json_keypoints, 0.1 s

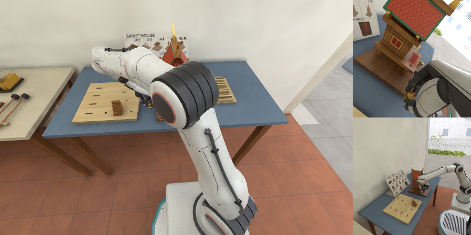R 556 255 80, -1 3 -100, 9 -100 -3, 16, tips 22 46 176, 34 84 178, 8 84 178, -14 61 80, -31 59 73. Base. Head -4 51. Camera 17 153 615, 63 -4 -78, -7 -100 0
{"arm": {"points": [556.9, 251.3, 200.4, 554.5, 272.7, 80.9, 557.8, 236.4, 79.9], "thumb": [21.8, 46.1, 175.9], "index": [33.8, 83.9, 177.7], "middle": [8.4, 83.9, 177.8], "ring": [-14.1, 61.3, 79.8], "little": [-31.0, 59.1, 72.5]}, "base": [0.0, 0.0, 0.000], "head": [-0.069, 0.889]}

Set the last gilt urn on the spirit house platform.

{"arm": {"points": [553.6, 228.9, 201.3, 553.3, 243.2, 81.6, 551.3, 221.6, 81.0], "thumb": [22.4, 58.8, 172.5], "index": [32.5, 78.2, 176.1], "middle": [8.8, 77.8, 175.1], "ring": [-14.5, 61.0, 79.9], "little": [-30.4, 59.0, 72.5]}, "base": [0.0, 0.1, 0.000]}
